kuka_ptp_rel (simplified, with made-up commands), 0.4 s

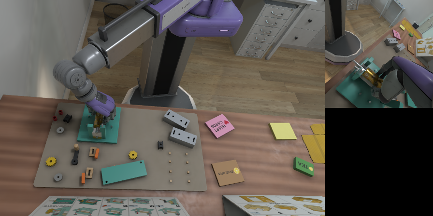R joints 53 81 181 17 -99 -134, 433 -455 77, -5 -21 -98, 15 97 -21, 29, tips 16 25 122, 20 69 123, 4 69 123, -12 67 120, -27 64 108. Torso joints 697. Base. Camera 885 -457 766, -52 28 -81, 23 96 18

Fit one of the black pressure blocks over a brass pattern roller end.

GRIP(39.4)
SET_thumb({thumb_x -0.5, thumb_y -2.1, thumb_z -0.1})
SET_index({index_x 0.0, index_y 2.0, index_z 0.0})
SET_middle({middle_x 0.0, middle_y 2.6, middle_z -0.9})
SET_ring({ring_x 0.0, ring_y 4.5, ring_z -1.0})
SET_little({little_x 0.0, little_y 7.6, little_z 0.1})
